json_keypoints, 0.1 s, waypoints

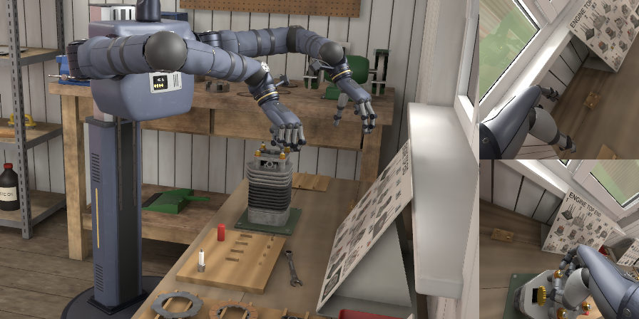R 522 59 174, 1 0 -100, 100 -4 1, 10, tips 17 29 106, 17 65 108, 6 43 74, -10 40 66, -21 40 59. L 555 331 208, -1 0 -100, -100 4 1, 94, tips 15 8 124, 24 -101 125, 6 -101 125, -10 -41 66, -21 -39 60. Base. Camera 1395 -1182 608, -61 74 -29, 76 65 4
{"right": {"points": [520.9, 59.0, 294.4, 506.8, 59.5, 174.3, 536.6, 58.2, 174.5], "thumb": [17.0, 29.0, 106.1], "index": [17.5, 64.5, 108.2], "middle": [6.5, 43.2, 73.7], "ring": [-9.6, 40.5, 66.1], "little": [-21.4, 39.5, 59.3]}, "left": {"points": [555.9, 331.6, 327.8, 498.1, 333.5, 208.2, 611.9, 328.9, 207.4], "thumb": [15.2, 7.6, 124.4], "index": [24.2, -101.1, 125.2], "middle": [6.4, -101.5, 125.3], "ring": [-10.2, -40.6, 66.4], "little": [-21.3, -39.4, 59.6]}, "base": [0.0, 0.0, 0.000]}

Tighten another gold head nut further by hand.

{"right": {"points": [521.4, 59.0, 294.1, 506.1, 56.8, 174.1, 536.3, 60.7, 174.0], "thumb": [16.7, 29.2, 105.8], "index": [18.0, 65.2, 108.1], "middle": [6.4, 43.6, 73.6], "ring": [-9.6, 40.1, 65.6], "little": [-20.8, 39.6, 58.5]}, "left": {"points": [554.8, 331.7, 327.3, 497.5, 333.0, 207.6, 610.8, 329.9, 207.0], "thumb": [15.3, 7.1, 124.4], "index": [24.1, -100.8, 125.2], "middle": [6.4, -100.8, 125.3], "little": [-20.8, -39.1, 59.3]}}
